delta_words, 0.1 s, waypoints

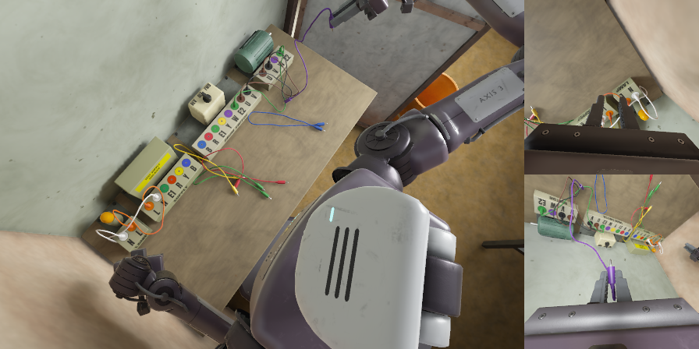R 218 633 579, -67 73 -12, -4 -20 -98, 12. L -283 888 -25, -17 98 12, -97 -15 -17, 24. Base. Camera 1939, 4 97 25, 100 -5 0

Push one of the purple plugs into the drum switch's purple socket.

R left 54 down 96 near 27 tipaway 7 cw 10 tipright 6 close 11 L right 0 tipaway 0 B500500500
